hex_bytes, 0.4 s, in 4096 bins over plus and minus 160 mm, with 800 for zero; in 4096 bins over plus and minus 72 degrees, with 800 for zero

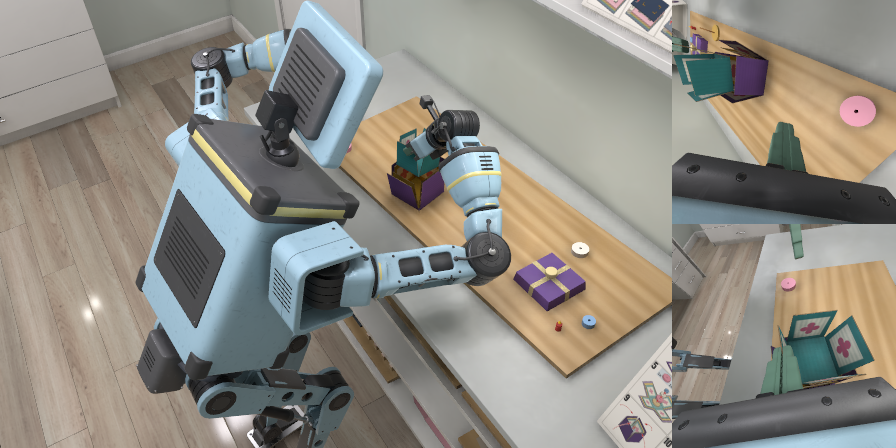R 94 1074 1347, -48 70 52, 73 -1 69, 1. L -29 1114 1580, 44 77 -47, -51 64 57, 0. Base. Camera 1267, -6 70 71, 100 8 0

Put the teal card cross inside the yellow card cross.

5F47FB9FF800800800FFD800800800800800800FFF800800800
